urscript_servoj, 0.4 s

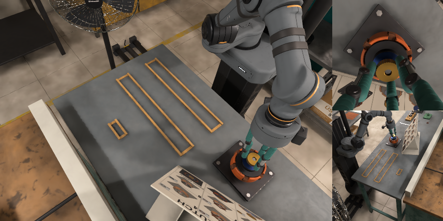R joints 5 -67 28 88 -17 64 -40, 420 377 110, 7 15 -99, -99 11 -5, 40. Torso joints 706. Base. Camera 787 378 752, -34 -39 -85, -78 62 3
servoj([0.0828, -1.1659, 0.4866, 1.5330, -0.2917, 1.1196, -0.6899])
rq_move(174)
set_torso([0.706])
set_base([0.000, 0.000, 0.0000])

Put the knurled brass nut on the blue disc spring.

servoj([0.0864, -1.1701, 0.4857, 1.5384, -0.2900, 1.1141, -0.6876])
rq_move(146)
